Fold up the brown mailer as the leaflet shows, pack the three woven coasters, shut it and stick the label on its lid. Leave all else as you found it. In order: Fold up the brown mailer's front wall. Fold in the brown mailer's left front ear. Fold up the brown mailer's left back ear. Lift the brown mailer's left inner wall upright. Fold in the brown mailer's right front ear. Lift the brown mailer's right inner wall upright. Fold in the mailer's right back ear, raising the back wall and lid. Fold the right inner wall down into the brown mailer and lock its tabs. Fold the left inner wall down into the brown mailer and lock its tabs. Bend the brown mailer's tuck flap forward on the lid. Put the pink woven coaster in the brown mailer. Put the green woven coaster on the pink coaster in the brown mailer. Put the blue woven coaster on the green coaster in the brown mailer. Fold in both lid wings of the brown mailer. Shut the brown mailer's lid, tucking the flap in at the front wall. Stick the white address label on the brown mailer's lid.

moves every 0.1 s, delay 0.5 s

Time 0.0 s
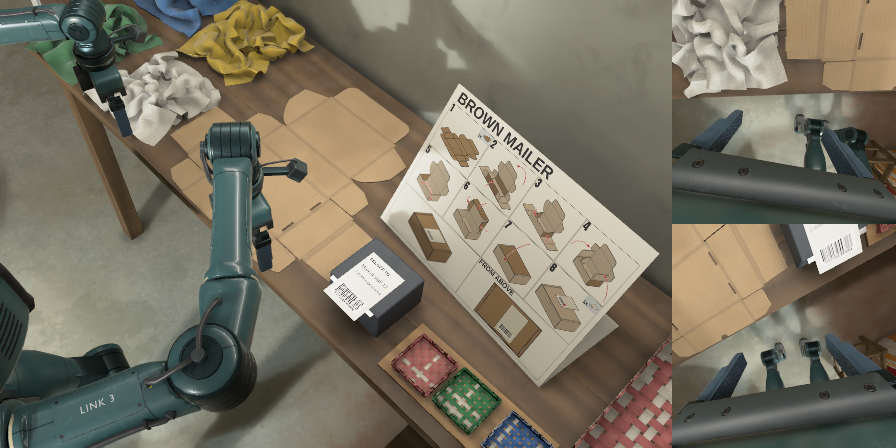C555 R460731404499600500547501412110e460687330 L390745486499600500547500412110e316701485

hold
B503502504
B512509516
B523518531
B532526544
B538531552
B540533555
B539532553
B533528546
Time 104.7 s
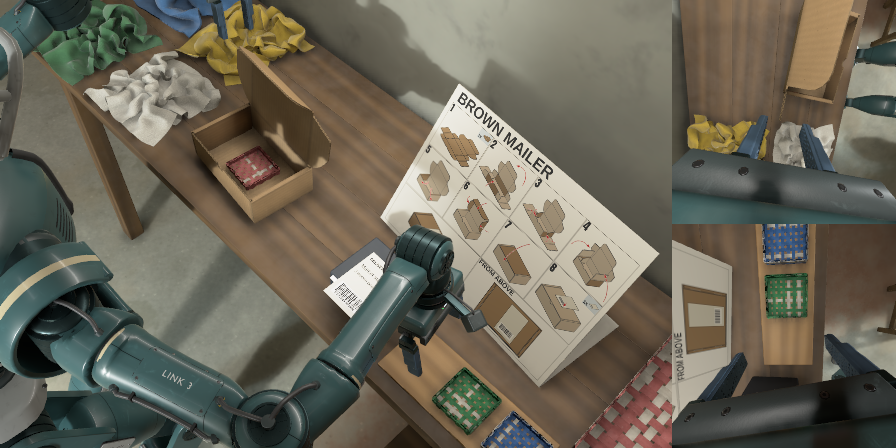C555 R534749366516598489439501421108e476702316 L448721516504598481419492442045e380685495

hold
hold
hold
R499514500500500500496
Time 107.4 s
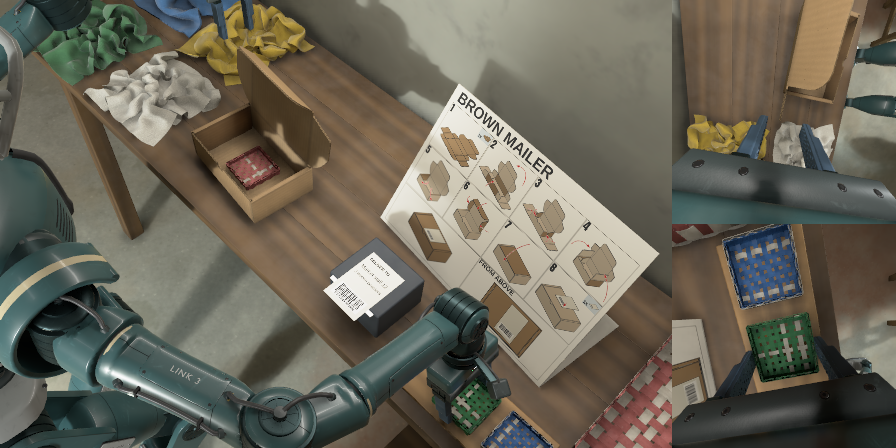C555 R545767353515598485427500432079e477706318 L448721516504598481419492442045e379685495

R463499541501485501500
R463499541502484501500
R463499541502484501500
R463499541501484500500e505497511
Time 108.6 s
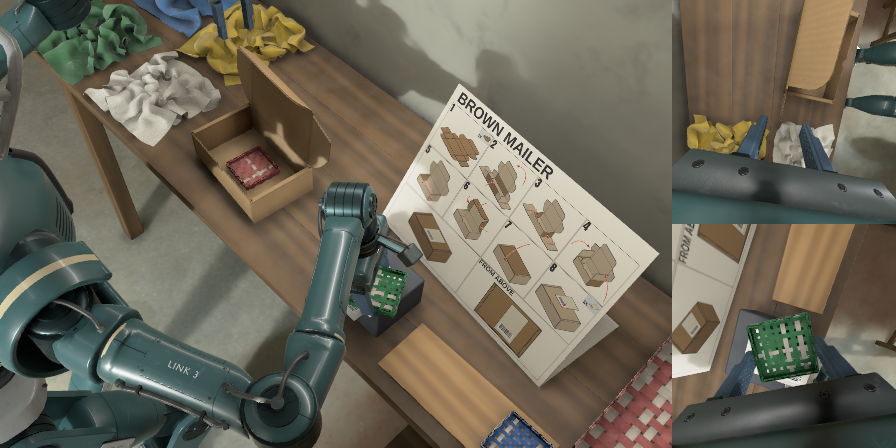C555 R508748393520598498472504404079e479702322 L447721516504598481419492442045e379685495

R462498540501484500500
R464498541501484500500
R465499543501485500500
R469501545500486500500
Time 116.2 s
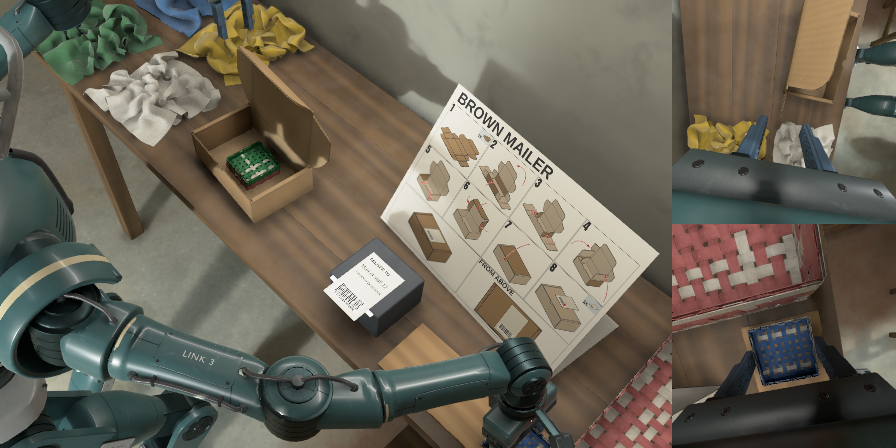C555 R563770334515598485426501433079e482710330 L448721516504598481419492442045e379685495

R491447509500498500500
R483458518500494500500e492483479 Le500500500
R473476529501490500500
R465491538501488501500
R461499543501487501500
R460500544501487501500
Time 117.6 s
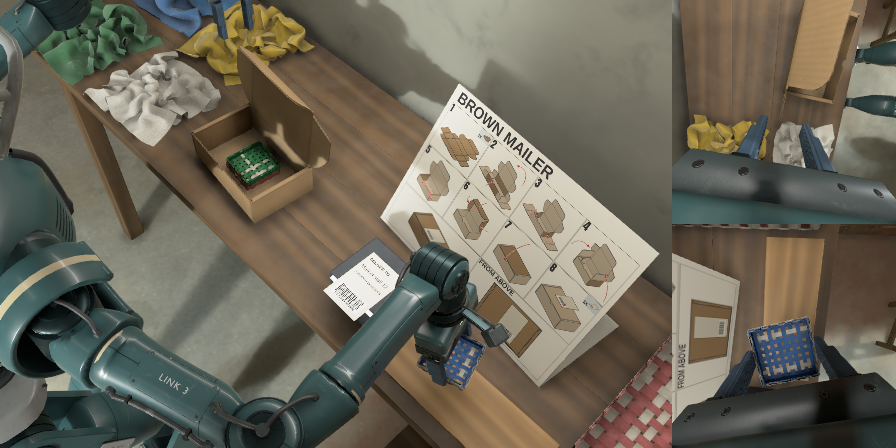C555 R536748364519598492452502413079e475702314 L448721516504598481419492442045e380685495

R460499543502487501500e510500522
R461499543501487501500e511499526
R461498543501487500500e511498529
R460499542501486500500e510496530
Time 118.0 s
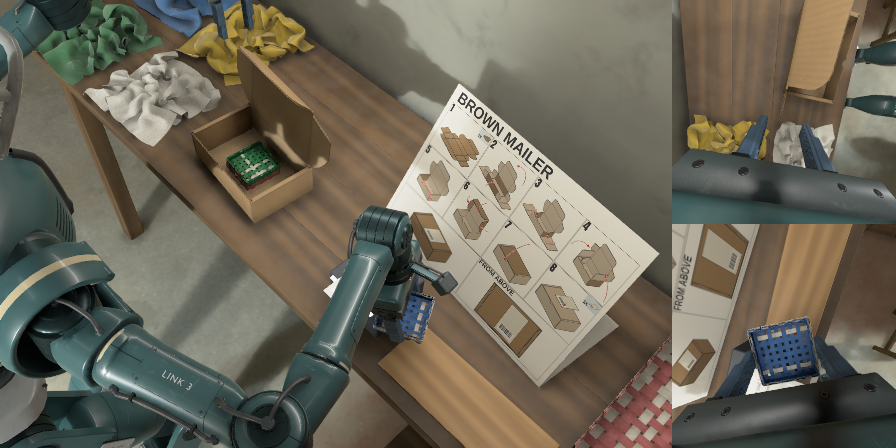C555 R519748382520598497470503405079e477702317 L448721516504598481419492442045e379685495

R460499542501486500500e510499534
R460499543501487500500e509500537
R460499543501487501500e507498540
R461499543501486501500
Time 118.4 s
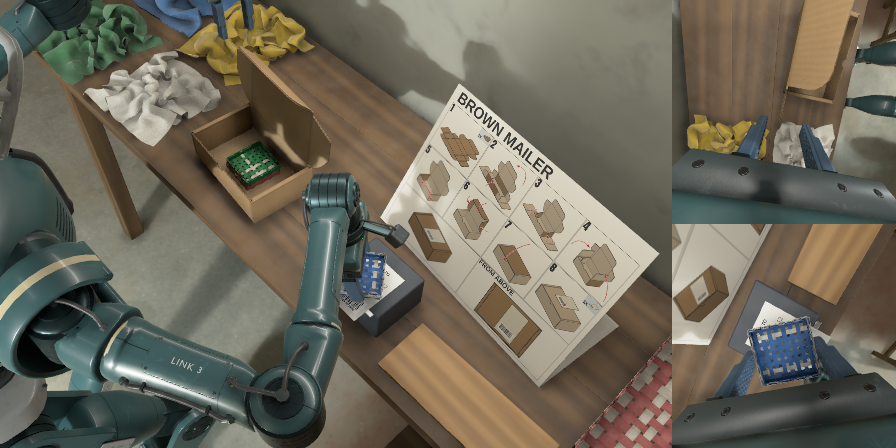C555 R503748400520598502489505401079e481702326 L448721516504598481419492442045e379685495

R463500545501486500500
R466501547500486499500
R471504549499486499500
R475505551498486499500
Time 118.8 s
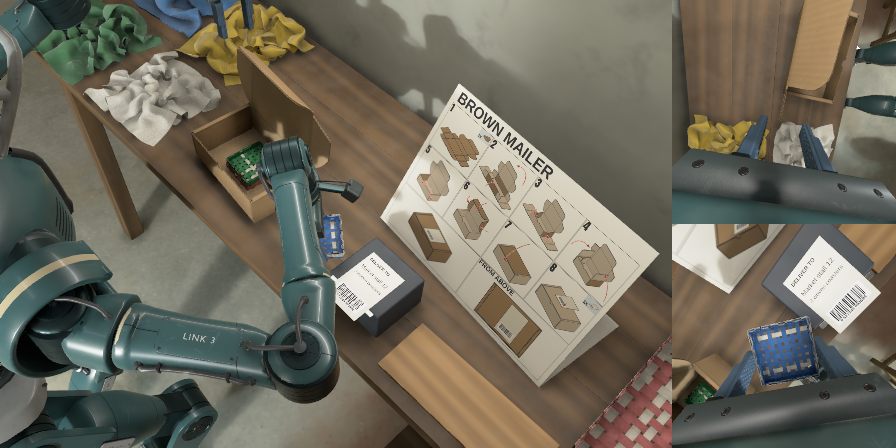C555 R486747418520598507509506401079e485701341 L448721516504598481419492442045e379685495

R476506552498486498500
R476506551498487498500
R477508551498487498500
R480512548499487498500
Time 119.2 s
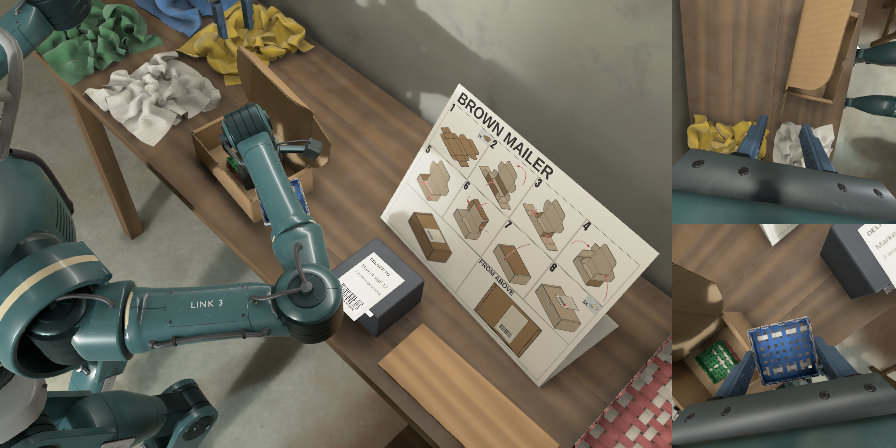C555 R470747437518598511529506404079e486700361 L448721516504598481419492442045e380685495

R487528535499491498500
R496541520500495499500
R501537508
R502522501501499500517
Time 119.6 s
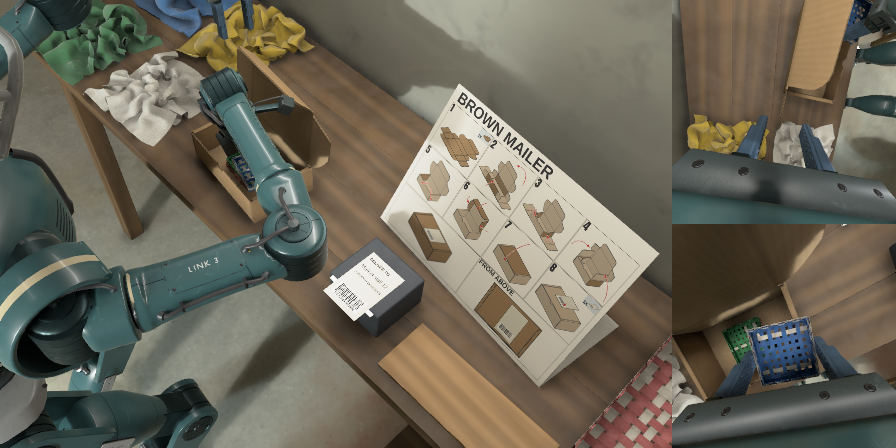C555 R460749459517598511547502412079e480700384 L448721516504598481419492442045e380685495

R501509499
hold
R501501500
hold
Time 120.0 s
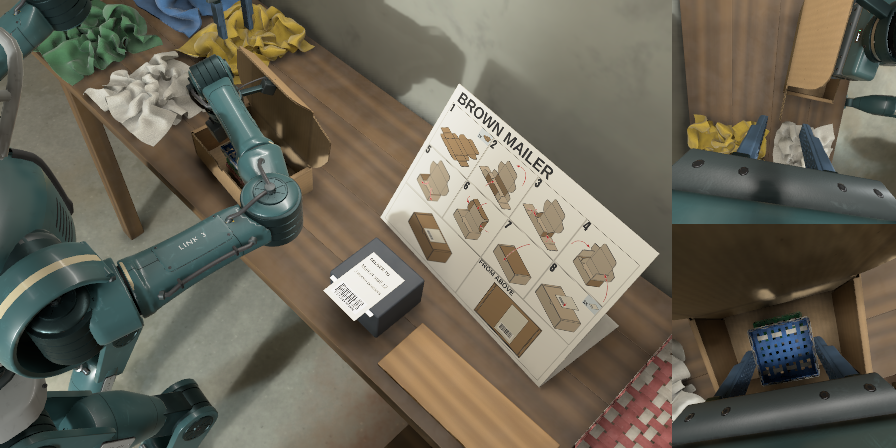C555 R453760474518598511559499419079e472705399 L447721516504598481419492442045e380685495

hold
R497478498
R496457495500502501460
R498449487499508502460
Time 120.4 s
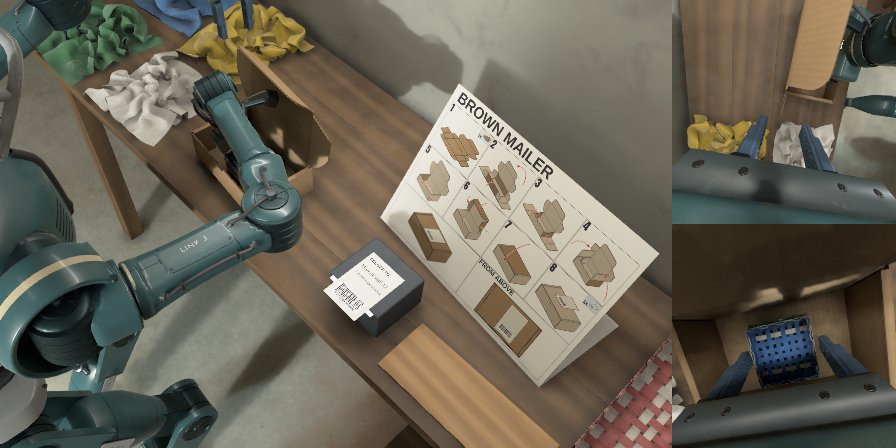C555 R454766474518598513560500420096e472708399 L448721516504598481419492442045e380685495

R503455478499515504460
R508463470499522506460
R512469463498528508468
R513473461497531508500
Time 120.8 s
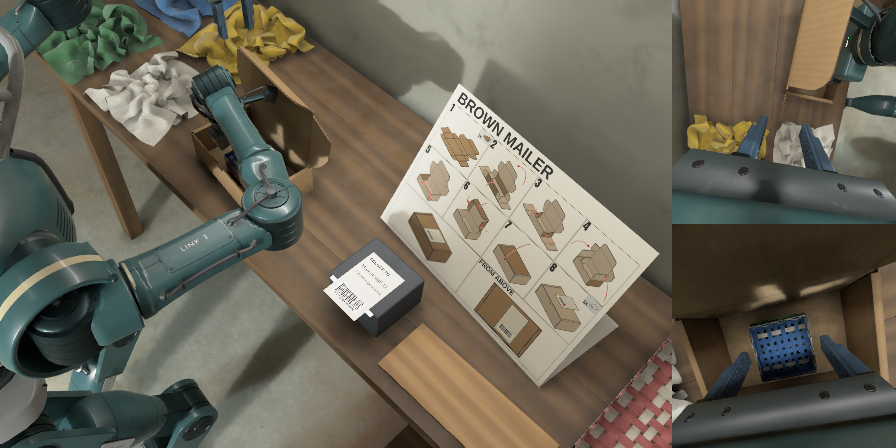C555 R453760474517598513559500420096e472707399 L448721516504598481419492442045e380685495

R514474461498532508500
R516474465499532508500e511484468
R519475471499532508500e508479469
R523476481501532508500e505483475
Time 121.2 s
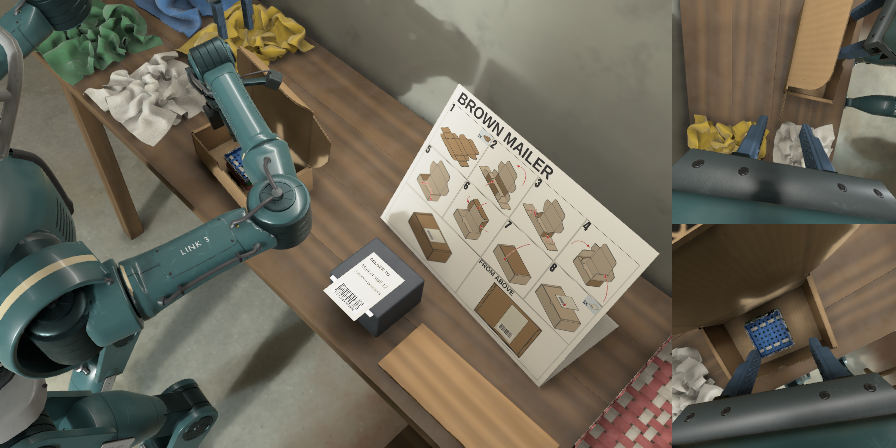C555 R455742464513599507538502407063e475698393 L448721516504598481419492442045e380685495

R527478490502532507500
R531479496503531506500
R533480501503531505500
R535483508503530505500
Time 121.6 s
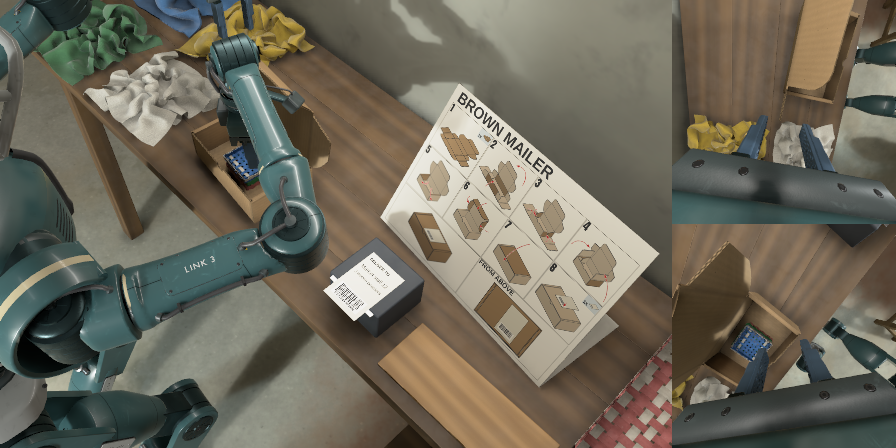C555 R461731448503600501492502400045e481693380 L448721516504598481419492442045e380685495

R536490516502528506500
R535501526500521507500
R530509532499513507500
R518509523499505504500
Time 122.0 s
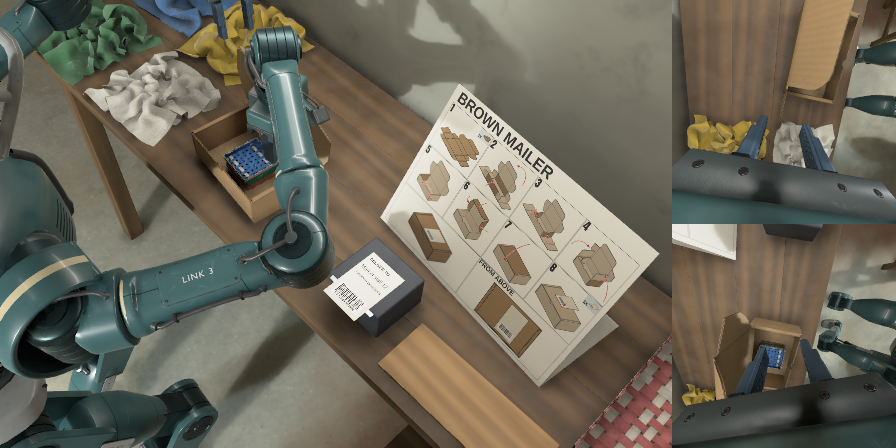C555 R473722444494600505448502415045e483688371 L448721516504598481419492442045e380685495

R506505509
hold
hold
R500510501 L499510499500499500500
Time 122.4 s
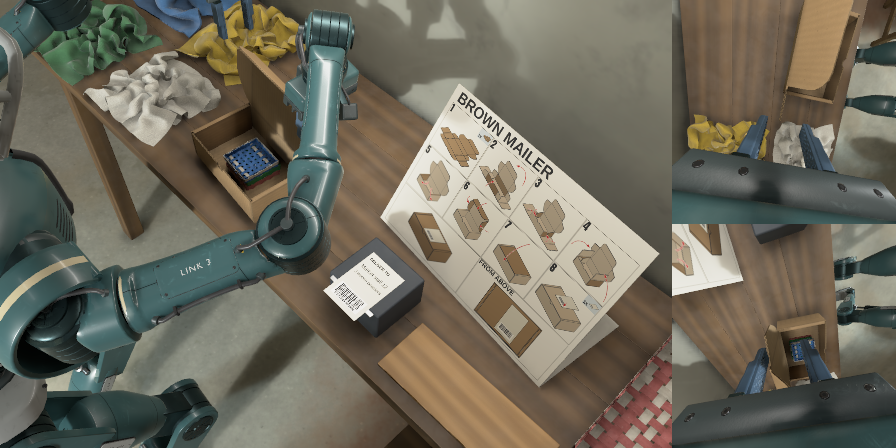C555 R488719452487599510421496439045e481687375 L448721516504598481419492442045e380685495

R500519501 L497520498e487508513
R500524501 L497525498
R500523500500500501485 L498524498500499500485
R500523499 L498524498
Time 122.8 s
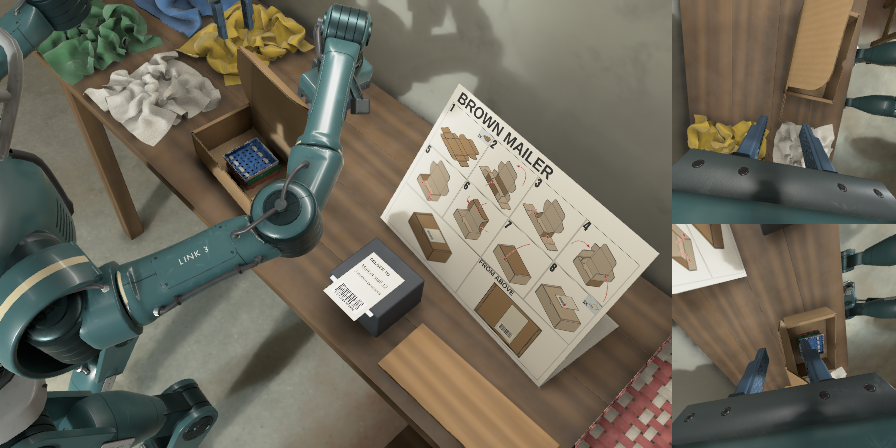C555 R491720456485598510420493441045e479688382 L448721516504598481419492442045e380685495

R499522499 L498522499
R499514500 L499514500
L500505500
hold
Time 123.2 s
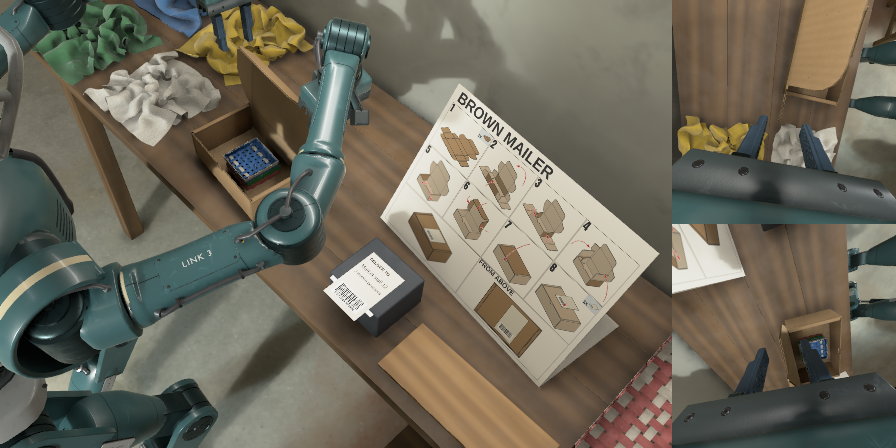C555 R491728457485598510420493441044e480691382 L447729515504598482420492441045e376688499

R500500500500499500470 L500500499500500500470
hold
hold
hold
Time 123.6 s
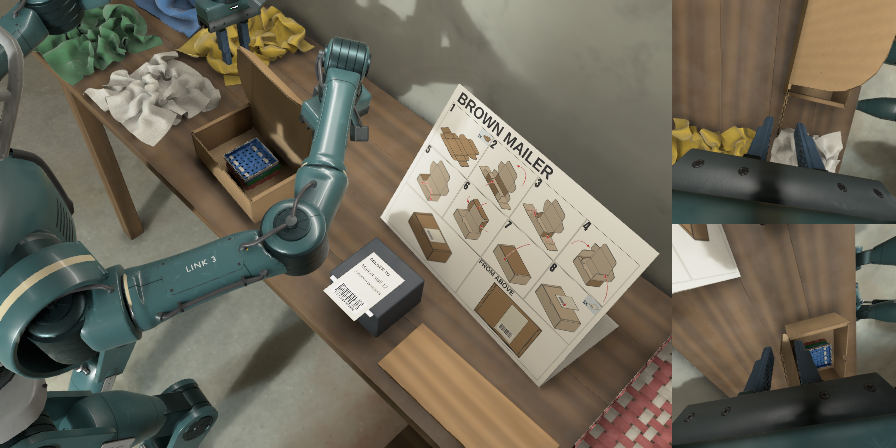C555 R491735456484598510420493441030e481695380 L446736515504598482420492440030e373693502

hold
hold
hold
hold
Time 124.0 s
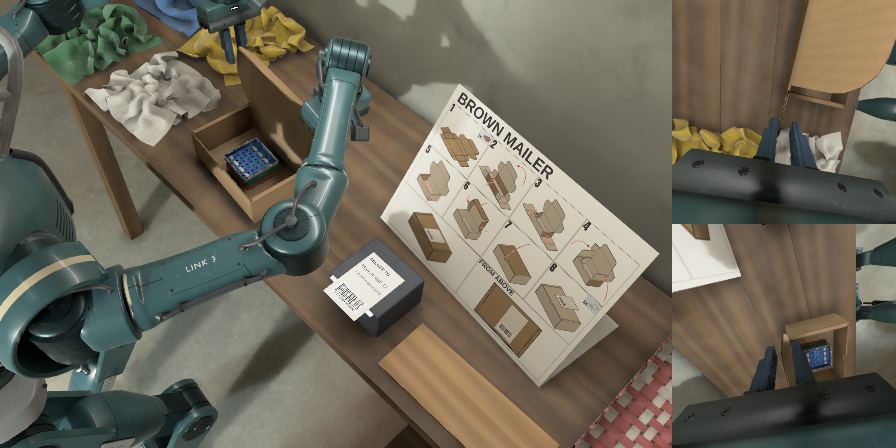C555 R491735456484598509420493440016e481695380 L446737515504598482420492440013e373693502

R496500498500510499500 L497499497501491500500
R493499497500520499500 L494499494501481501500
R491499496500524499500 L493499493501477501500
R490499496499524499500 L494499492501476501500e483494508
R488499497500526498500 L494499490501474500500e482495509
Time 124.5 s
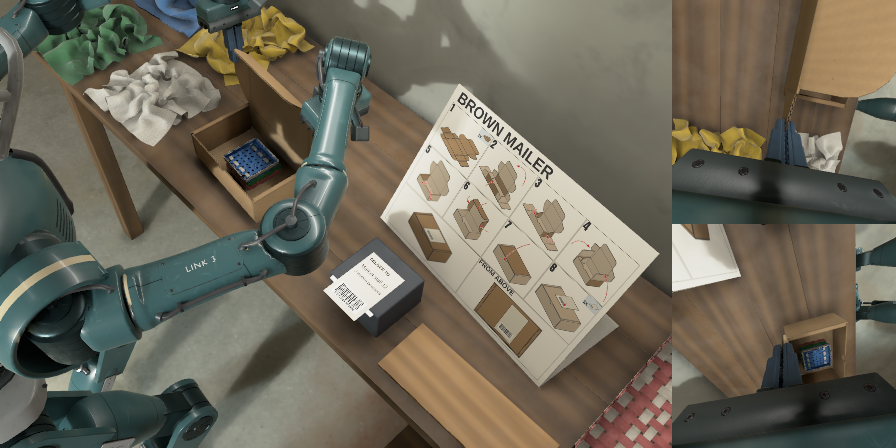C555 R491735456484598509420493440002e481695380 L446737515504598482420492440002e373693502

R486500498501529498500 L494499487502471499500e481496509
R486500499501530497500 L494500486502470499500e484496507
R485500499501529497500 L495500486502470499500e488494504
R485500501501529497500 L497500486501471499500
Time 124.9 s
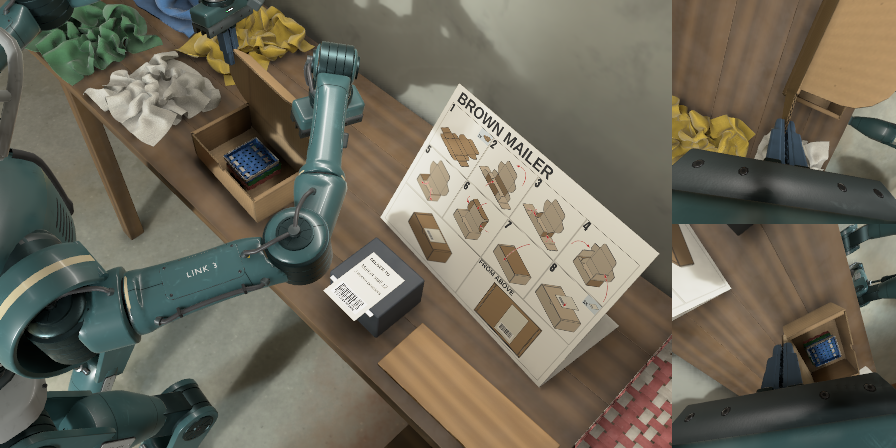C555 R488735455488599512407493463002e482695377 L444736513508599485438493422002e368693505

R485501503502530497500e499493500 L498501485501471498500
R485501504503530497500e498491504 L499501485502470498500
R485501504503529497500 L500501485502471497500
R487502505504526497500 L501502486501473496500
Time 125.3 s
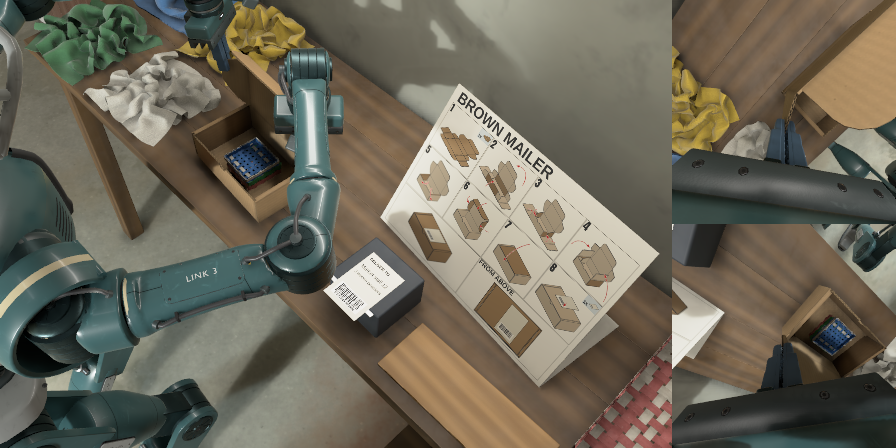C555 R482735453498599515400497504002e483693372 L441736508514599493476497403002e360691508

R488503506505524496500 L501502486501475496500
R488503506505523496500 L502503487501476495500
R488504505506522495500 L501504487502478494500
R487507502509518491500 L498507487505482489500
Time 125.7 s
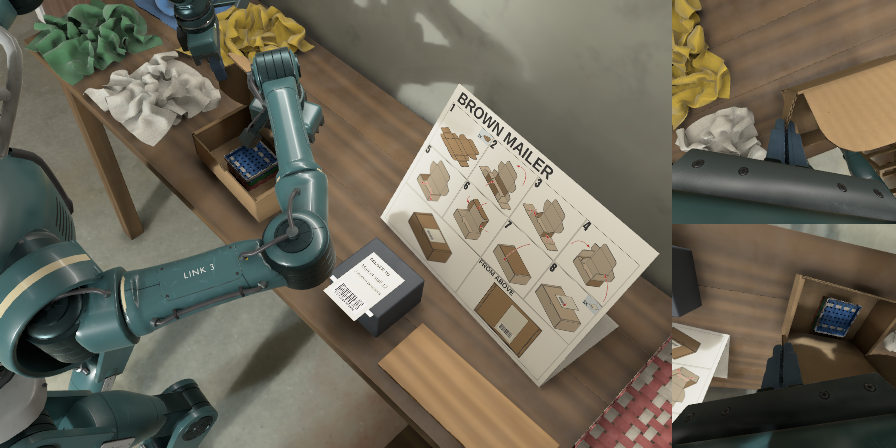C555 R476735454509598516412500547002e483691372 L440736502518598504519501402002e356688509

R486511498513513486500 L494511487509487484500
R485516494517506480500 L490516488513494479500
R485521491518501476500 L488520489517499476500e481511507
R488521492516498476500 L490521491516501478500e486514506
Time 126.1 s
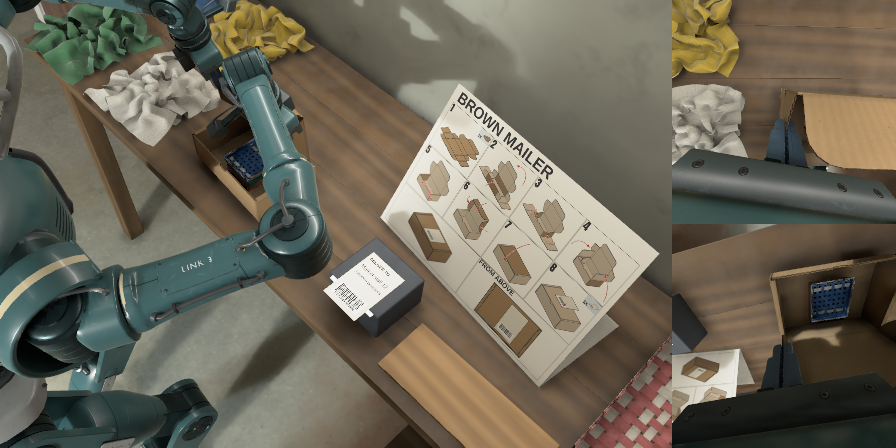C555 R471736456520597516434501575002e482689375 L440738497521597514554501416002e356687509

R492519494513498479500 L493519493514502481500
R495518496512498481500e497511515 L494519495513503484500
R495517497511497482500 L495517495513503485518
R496510498506498488500 L497511496508503491500
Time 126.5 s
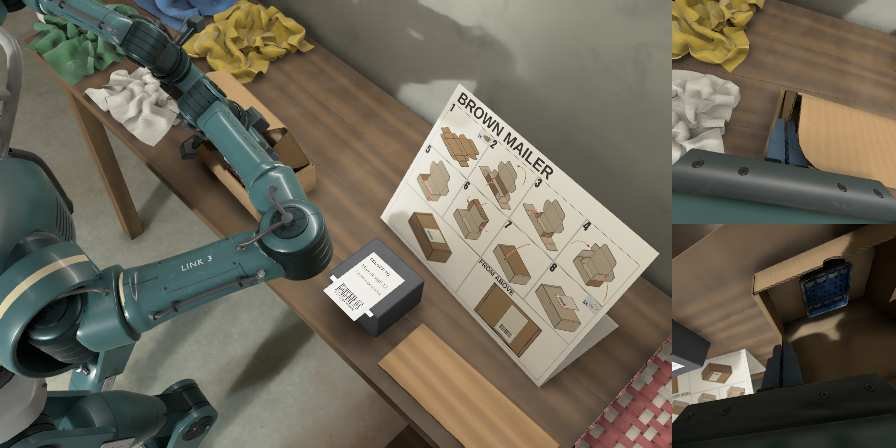C555 R466742454544585531447496585002e482689375 L437743492541585534567498425002e351688511

hold
R500500500500500499500
L498499498499500501500
L484494488495500506500
